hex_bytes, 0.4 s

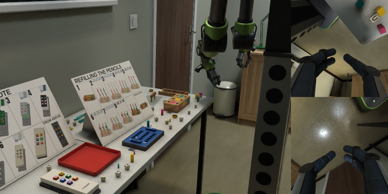R 627 448 2016, 1 100 0, -87 1 -49, 18, tips 0 -18 146, 12 17 146, -12 17 147. L 396 496 1756, 40 91 -10, -20 20 96, 17, tips 0 18 146, 12 -16 146, -12 -16 146. Base. Camera 604, 0 31 95, 100 -1 0

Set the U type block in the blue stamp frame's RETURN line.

8577B27FB7E87E6800DB08008008008008008008008008007A47C38187ED81E801DC9800800800800800800800800800A187FE7FB
